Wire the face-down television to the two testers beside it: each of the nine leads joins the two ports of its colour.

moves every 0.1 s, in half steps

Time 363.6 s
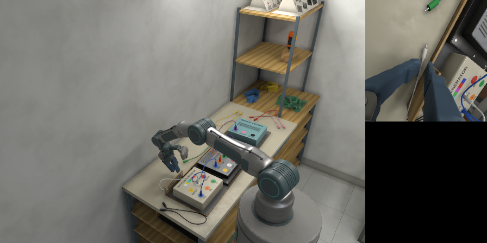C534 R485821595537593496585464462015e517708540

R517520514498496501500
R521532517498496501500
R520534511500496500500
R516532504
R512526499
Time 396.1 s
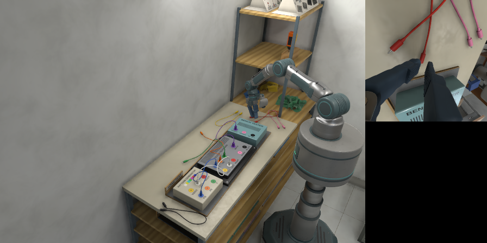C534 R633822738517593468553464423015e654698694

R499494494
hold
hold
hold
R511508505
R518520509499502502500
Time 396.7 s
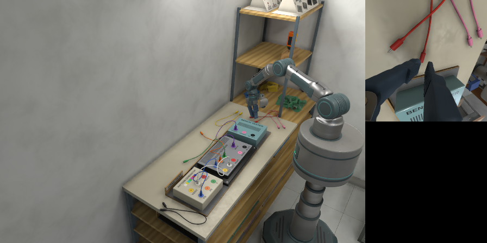C534 R633822738517593468553464423015e654698694

R522532507499504502500
R519536500
R512532493
R506524490
R505516492
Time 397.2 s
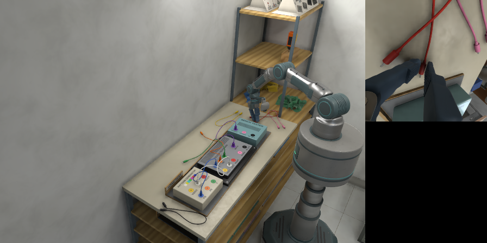C534 R637830739516593467552464422015e656705696

R504514493
hold
hold
R502500497499500502500
R502500497499500502493
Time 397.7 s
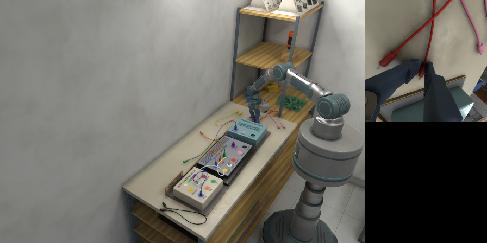C534 R637832738515593468552465422014e657706696

hold
hold
hold
hold
R500500496500500500497
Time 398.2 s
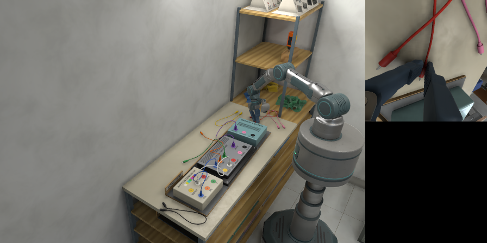C534 R637832738515593467552464423009e657706696

R500496496
R500484493
R499464490
R498426492503500499500
R498396492504500498500
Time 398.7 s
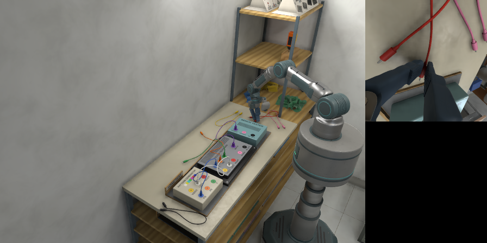C534 R637826737515593468552465422008e656699695

R499386494506500494500
R502404497507498493500
R501442498504498493500
R503476499
hold
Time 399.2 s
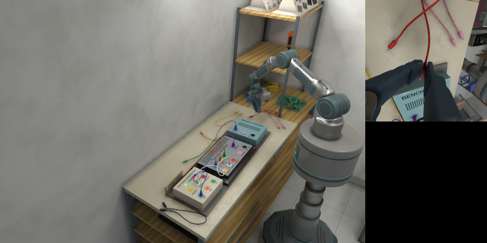C534 R637807737520594472551466421008e656683690

R502498497
hold
hold
hold
hold
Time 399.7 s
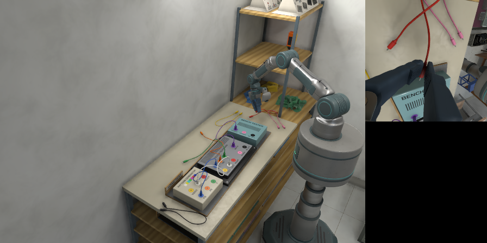C534 R637807737520594472551466421008e656683690

R501470498503500499500
R503438499506500499500
R502396501512498496500
R503372499517498489500
R503352499521498483500
